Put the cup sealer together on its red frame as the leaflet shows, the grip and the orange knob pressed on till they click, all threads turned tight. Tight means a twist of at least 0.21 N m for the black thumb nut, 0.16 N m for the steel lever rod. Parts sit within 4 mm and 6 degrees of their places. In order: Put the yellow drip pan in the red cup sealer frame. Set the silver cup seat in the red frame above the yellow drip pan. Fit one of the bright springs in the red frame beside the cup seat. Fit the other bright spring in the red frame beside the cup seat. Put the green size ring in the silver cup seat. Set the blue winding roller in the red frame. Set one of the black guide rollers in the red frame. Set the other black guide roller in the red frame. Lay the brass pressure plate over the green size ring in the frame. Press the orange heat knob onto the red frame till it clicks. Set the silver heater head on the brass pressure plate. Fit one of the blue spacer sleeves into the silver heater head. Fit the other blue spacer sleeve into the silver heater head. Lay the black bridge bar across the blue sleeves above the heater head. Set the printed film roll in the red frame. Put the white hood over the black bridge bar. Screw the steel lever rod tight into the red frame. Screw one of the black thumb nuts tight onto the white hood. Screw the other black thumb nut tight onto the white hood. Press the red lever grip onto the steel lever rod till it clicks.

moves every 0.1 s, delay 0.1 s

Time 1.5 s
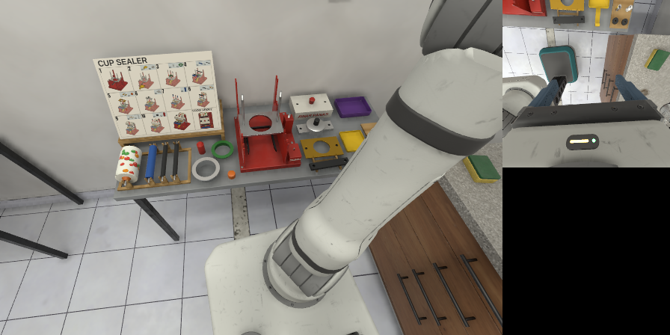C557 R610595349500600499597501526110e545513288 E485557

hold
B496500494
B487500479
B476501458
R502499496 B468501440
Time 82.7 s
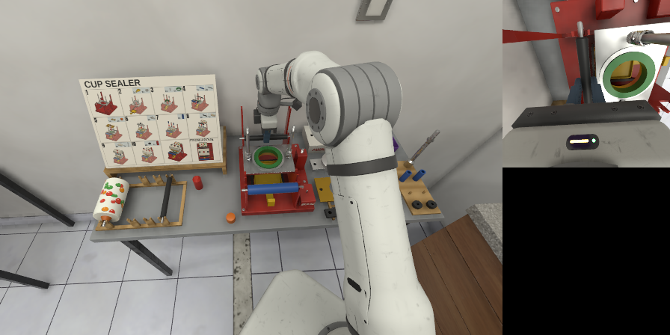C553 R515651392500600500507500400017e535549312 E536553

hold
hold
R500500500
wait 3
R500500500500500500510
R500500500500500500508
hold
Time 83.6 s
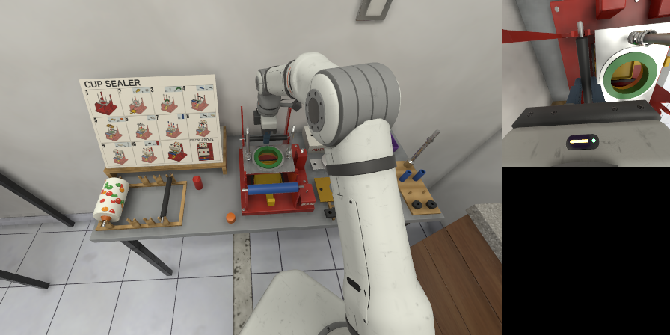C553 R515652392500600500507500400017e535549313 E536553

hold
hold
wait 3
R500492500
R499483499
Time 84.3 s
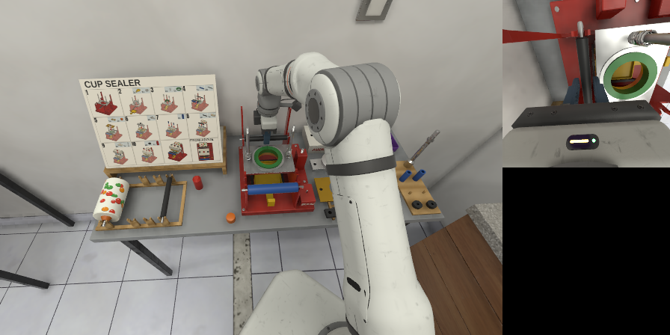C553 R515652392500600500507500400025e535549313 E536553

R494471498500496501500
R488466496499492501507
R480468494498487500500
R472475491497483499500
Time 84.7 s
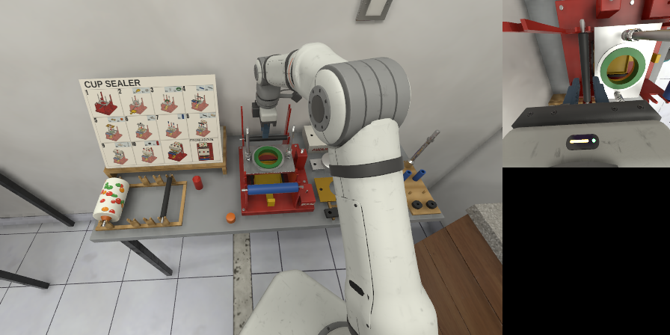C553 R512642392499600500512500401025e535545309 E536553

R465482488497480499500
R461487485498480500500
R459494483499480500500
R459500482499480499500
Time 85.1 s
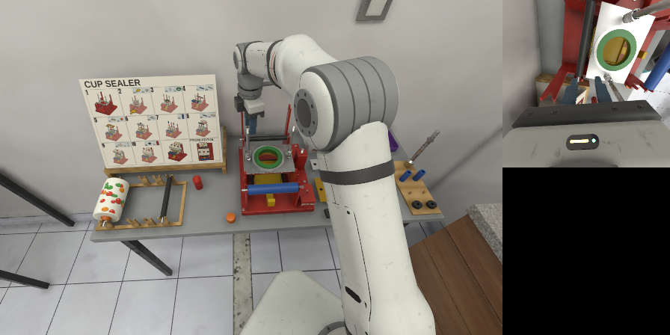C553 R499633387501600496538496408032e529544306 E536553

R459506481500480499500
R461509480500480500500
R462512478500480501500
R462515478500481501500
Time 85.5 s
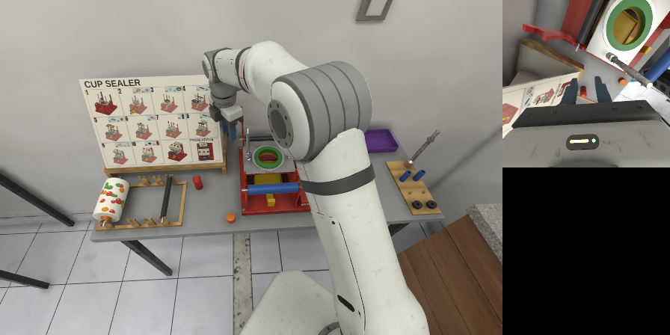C553 R484634380503600496560495420032e520544303 E536553

R462518477501481501500
R463518476501480501500
R464518476501480501500
R463519476501480501500
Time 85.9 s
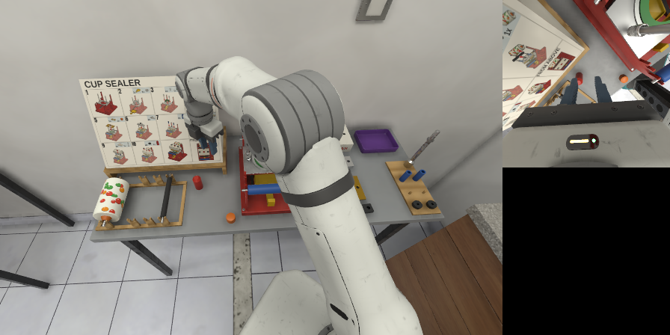C553 R467642369503600498582497443032e512545299 E536553

R463519476500480501500
R463519475500480501500
R463520475500481501500
R463520475501481501500
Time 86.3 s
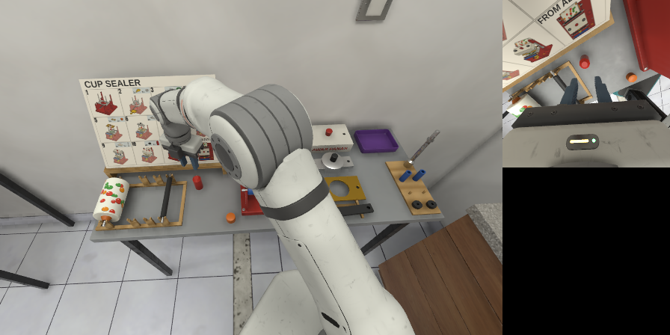C553 R451650359502600499595498470032e504548296 E536553

R463519475500480501500
R464518476500481501500
R472515481500485501500
R481511487500490501500
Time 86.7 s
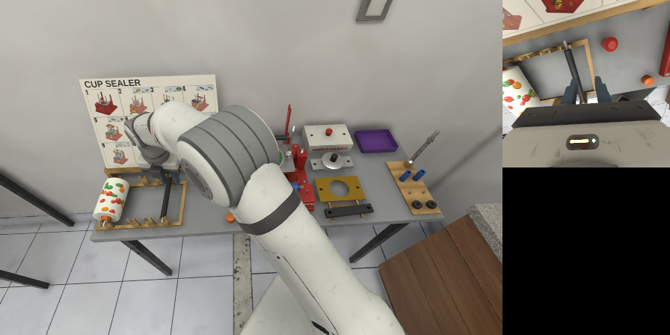C553 R438657350501600500600499494032e494553293 E536553

R491505494500495501500
R496501498500498501500
hold
hold
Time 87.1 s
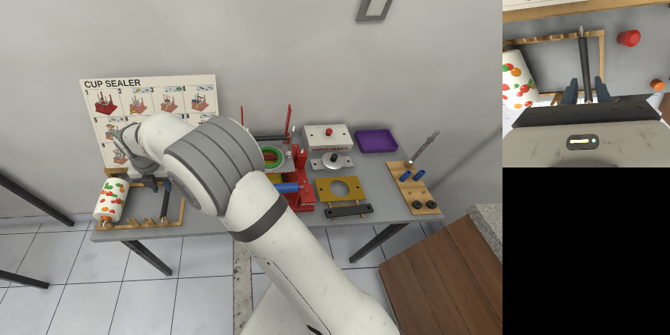C553 R431661345500600500600500507032e492555292 E536553

R501508500
R501517500
R500525500
R499527500
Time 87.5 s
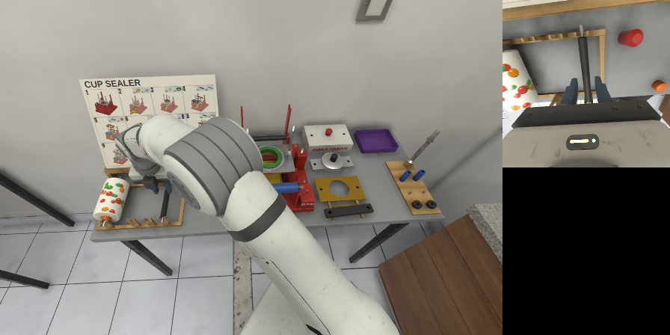C553 R431663345500600500600500507032e491557293 E536553

R500522500
R500513500
hold
R500501500
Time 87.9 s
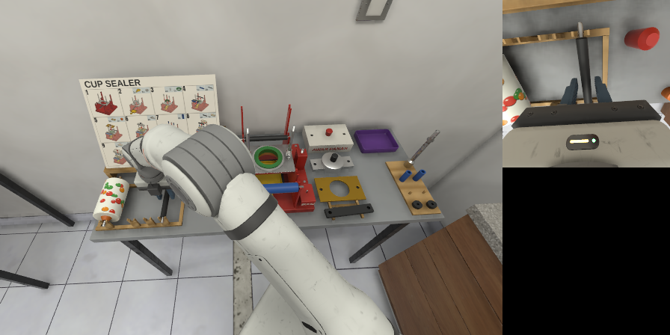C553 R431673345500600500600500507032e489561294 E536553

R500500500500500500476
hold
hold
hold
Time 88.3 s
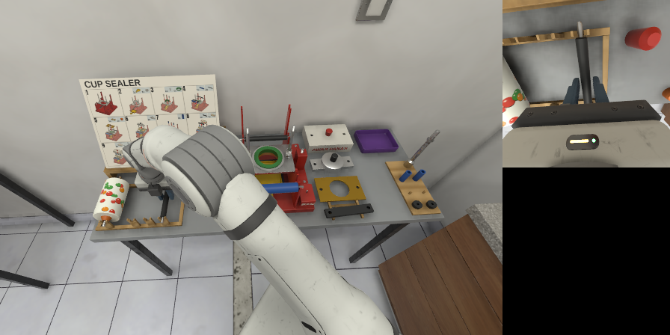C553 R431673345500600500600500507025e489561295 E536553

hold
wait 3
R500491500
R501482500500501500500
R506472500500504500500
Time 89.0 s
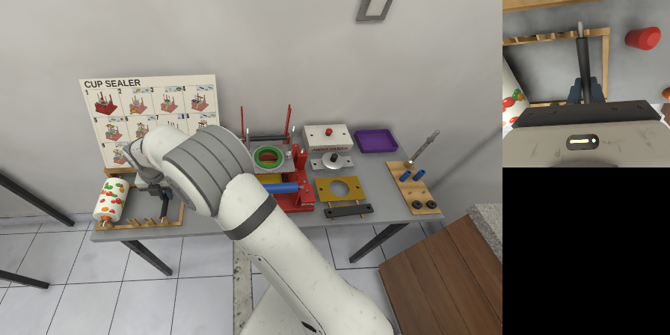C553 R431672345500600500600500507017e489561294 E536553

R513468500500508500500
R521470501500513500500
R528477501500517500500
R533481502500519500500
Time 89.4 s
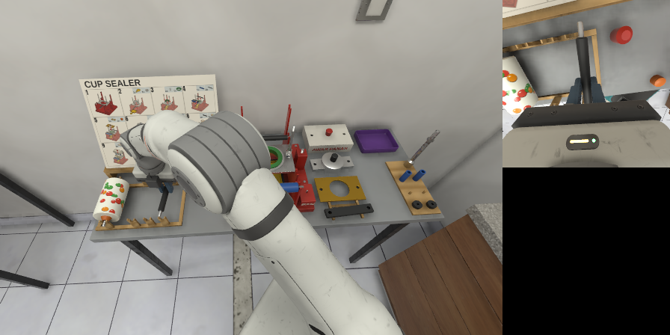C553 R436661345500600500600500496017e494552292 E536553

R536482502500520500500
R539483502500520500500
R539484501499520500500
R539486502499520499500
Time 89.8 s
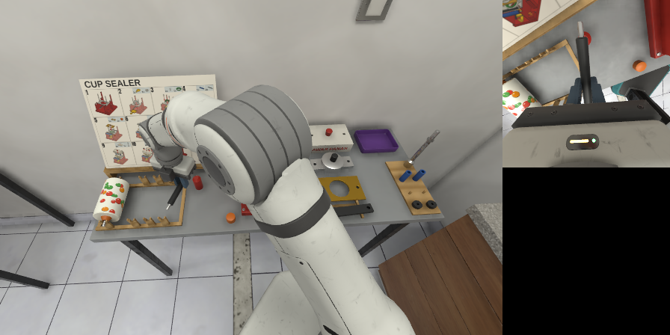C553 R450653346499600501595501468017e504542290 E536553

R539487502500519499500
R539488502500519500500
R539487502500520500500
R540487503500520500500
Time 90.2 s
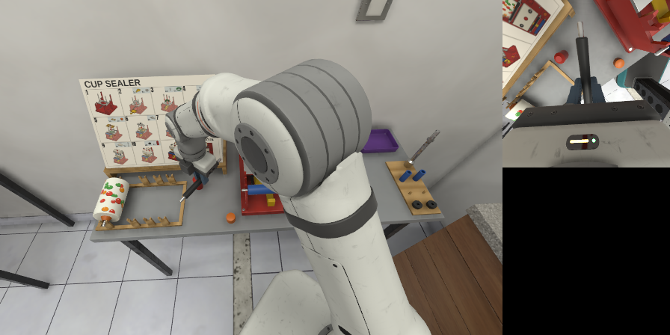C553 R466648347500600500582500443017e514535287 E536553

R540488503500519499500
R540490503500519499500
R539491503500519500500
R539493503500520500500
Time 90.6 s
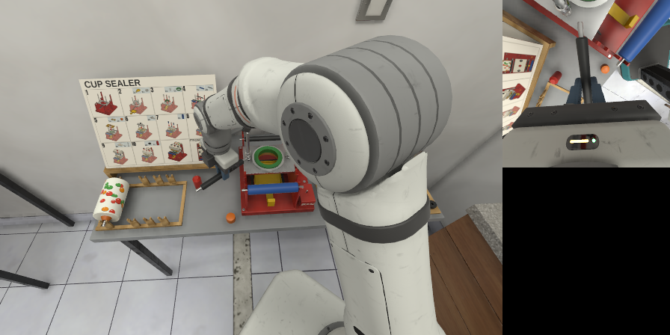C553 R483643348500600500562500422017e523529285 E536553

R540494504500520500500
R540496505500519500500
R540499505500519500500
R540501505500520500500
